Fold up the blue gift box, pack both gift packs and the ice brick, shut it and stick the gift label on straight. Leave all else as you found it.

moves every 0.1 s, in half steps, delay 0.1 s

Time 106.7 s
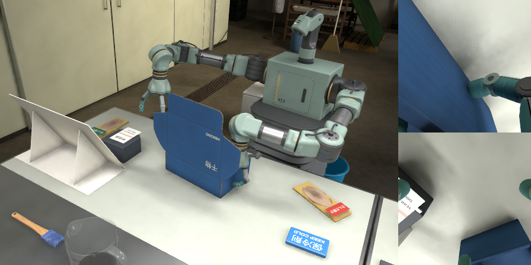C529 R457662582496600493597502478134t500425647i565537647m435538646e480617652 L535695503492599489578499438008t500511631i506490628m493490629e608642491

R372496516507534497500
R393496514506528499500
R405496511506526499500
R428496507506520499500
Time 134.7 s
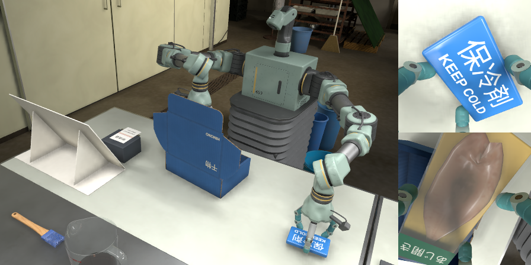C529 R505659546500600501577500564091t500435646i540525647m458525647e471609608 L590692441500600500456500410079t500557647i537477646m466477646e634626497

R555588418498472500500 L499410504t500485499i498509499m503511498
R534618449 L499434504
R516630476 L497464506
R505606495 L499486506i499509499m502512499
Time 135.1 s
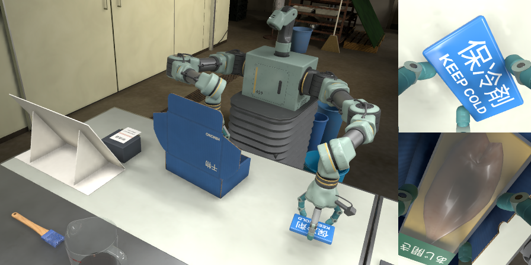C529 R515673531500600501564499577091t500435646i540525647m458525647e481616593 L591679441499600500456500410079t500558646i537477646m465478646e634618498

R500570502
R500538502
R501526504 Li500510499
hold
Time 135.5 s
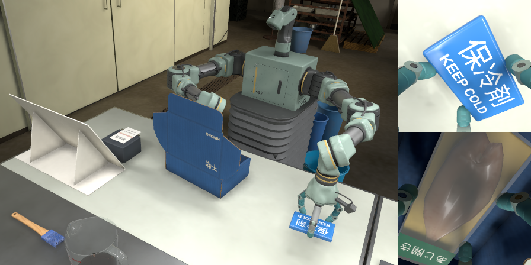C529 R516688530500600500564500577091t500435646i540525647m458525647e482626591 L590677441500600500456500410080t500558646i537477646m465478646e634618498

R499506504
hold
hold
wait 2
L499496506
